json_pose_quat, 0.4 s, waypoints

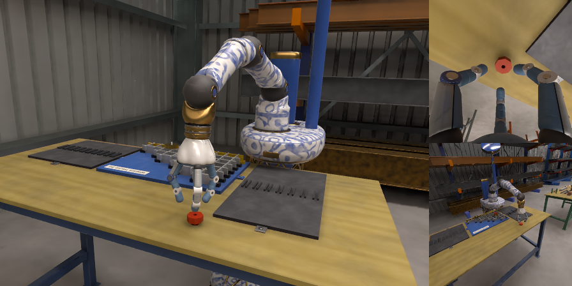R 702 -48 914, 7 -2 -100, -3 100 -2, 53, tips 0 -35 146, 30 18 146, -30 17 146. Base. Camera 1283 234 1207, -90 -36 -23, -38 93 3
{"arm": {"position": [0.702, -0.048, 0.914], "rotation": [0.036, -0.017, 0.999, -0.008], "gripper": 0.053, "thumb": [0.000, -0.035, 0.146], "index": [0.030, 0.018, 0.146], "middle": [-0.030, 0.017, 0.146]}, "base": [0.000, 0.000, 0.000]}

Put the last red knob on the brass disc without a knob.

{"arm": {"position": [0.696, -0.046, 0.901], "rotation": [0.001, -0.080, 0.997, -0.006], "gripper": 0.054, "middle": [-0.031, 0.018, 0.146]}}
